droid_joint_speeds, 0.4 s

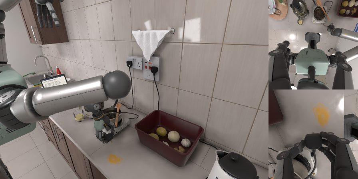R joints 107 46 -122 136 -73 -17 4, 406 -239 112, 19 -9 -98, -97 12 -20, 42, tips 0 -29 144, 23 27 146, 0 31 146, -23 19 146. L joints 169 8 -125 68 33 116 -6, 337 6 733, 0 0 -100, 0 -100 0, 126, tips 0 76 145, 23 -74 147, 0 -74 147, -23 -74 147. Torso joints 849. Camera 52 -816 698, 66 63 -41, 68 -73 -5

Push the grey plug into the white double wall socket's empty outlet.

[0.21, 0.18, 0.08, -0.09, 0.05, 0.31, -0.61, 0.78, 0.000, 0.000, 0.000, 0.000, 0.000, 0.000, 0.000, 0.000, 0.000, 0.000, 0.000, 0.000, 0.01, 0.00, -0.01, 0.03, 0.02, -0.02, 0.01, 0.00, 0.000, 0.000, 0.000, 0.000, 0.000, 0.000, 0.000, 0.000, 0.000, 0.000, 0.000, 0.000, 0.007]
